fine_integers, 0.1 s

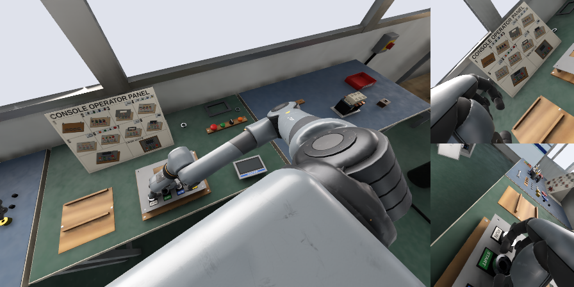R 376 37 58, 1 1 -100, 22 98 1, 18, tips 17 22 107, 26 70 109, 6 44 74, -13 40 66. L 420 393 291, 0 0 -100, -91 42 0, 19, tips 18 -21 108, 26 -70 109, 6 -44 75, -13 -40 67. Base. Head -33 57. Camera 109 -38 716, 45 -29 -84, -54 -84 0
37637,3741,5818,3473,31130,167,1836,1716,2220,10734,2610,7036,10914,560,4375,7443,-1311,4026,6636,41966,39327,29086,-16982,26419,15,1902,1780,-2148,10811,2612,-7041,10872,560,-4358,7456,-1312,-4043,6665,0,0,0,-5701,10004

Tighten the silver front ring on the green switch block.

37822,3874,5907,-1581,31381,247,1900,1681,2217,10735,2593,7055,10920,560,4388,7421,-1321,4053,6617,41950,39324,29060,-16984,26430,10,1947,1832,-2159,10811,2618,-7028,10866,560,-4397,7427,-1316,-4043,6675,1,0,-2,-5686,10002
